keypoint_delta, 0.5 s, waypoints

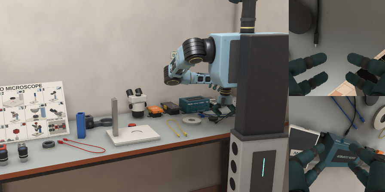R 450 451 1924, -41 91 -12, -59 -36 -73, 42, tips 19 -29 131, 19 29 131, -19 29 131, -19 -29 131. L 436 554 1624, -3 100 -1, 88 2 -48, 29, tips 19 23 109, 19 -23 109, -19 -22 109, -19 22 109. Base. Camera 607, 0 25 97, 100 1 0

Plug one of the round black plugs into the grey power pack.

R500500500503502504498498497t500500500i500500500m500500500r500500500 L498523499502500502508502495t500500500i500500500m500500500r500502500 B500500500
